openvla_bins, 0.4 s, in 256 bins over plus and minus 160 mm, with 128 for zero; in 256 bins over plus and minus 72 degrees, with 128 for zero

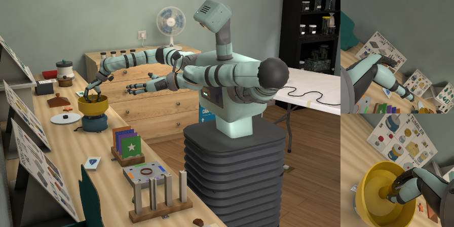R -398 -69 2064, 3 94 35, -97 11 -20, 31, tips 15 18 104, 18 62 105, 3 62 105. L -107 -113 1403, -64 -20 74, 71 -53 47, 81, tips 13 10 103, 18 -89 104, 3 -89 105. Base. Camera 783, -2 -94 -34

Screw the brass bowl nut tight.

128 128 128 126 77 110 81 127 131 128 127 129 128 129 124 128 128 128 128 128 128 128 255 128 128 128 128 128 128 128 128 128 128 128 128
